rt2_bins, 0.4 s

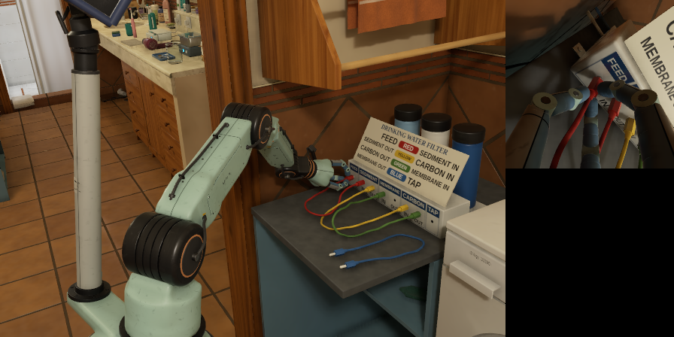R 761 199 766, 86 -18 -48, -3 -95 31, 10, tips 0 -9 146, 17 10 147, -9 7 148. Base. Camera -432 -716 1487, 60 69 -41, 73 -68 -7

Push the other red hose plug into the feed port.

0 129 128 129 128 128 128 243 128 128 128 128 128 128 128 128 128 128 128 128
